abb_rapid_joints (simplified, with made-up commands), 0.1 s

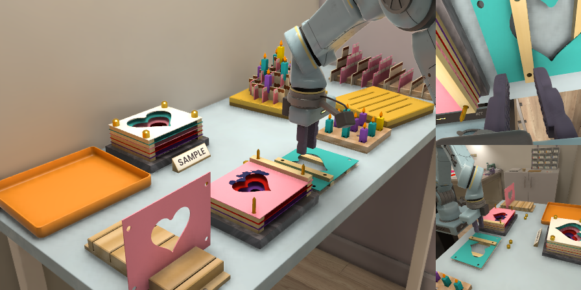R joints 18 30 -16 93 -9 68 -55, 521 -255 877, 0 0 -100, -2 -100 0, 24. Torso joints 366. Base. Camera 114 467 1264, 59 -69 -42, -76 -65 -2
MoveAbsJ [18.1,30.2,-15.7,93.2,-9.1,67.9,-54.6], v10, fine, tool0;
g_MoveTo 23.9;
Set_torso [365.6];
Set_base [0.0,0.0,0.0];

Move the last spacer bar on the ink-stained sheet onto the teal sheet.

MoveAbsJ [13.6,26.3,-15.8,95.3,-11.0,70.0,-50.4], v300, fine, tool0;
